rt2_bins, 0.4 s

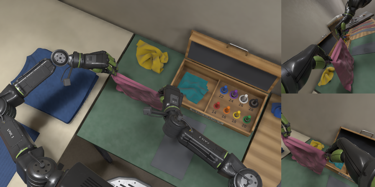R 520 21 1070, 18 45 -88, 96 10 24, 0, tips 17 47 124, 21 55 127, 6 48 126, -13 47 122, -28 49 110. L 519 237 1072, 19 -50 -84, -45 72 -53, 0, tips 13 -47 124, 22 -50 126, 7 -53 128, -12 -47 122, -28 -48 110. Base. Camera 84 -174 2371, 29 19 -94, 45 -89 -4

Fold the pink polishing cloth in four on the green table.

0 105 128 114 128 128 128 255 128 128 128 128 128 128 128 128 128 128 128 128 128 128 128 106 128 115 129 128 128 255 128 128 128 128 128 128 128 128 128 128 128 128 128 128 128 128 128 128
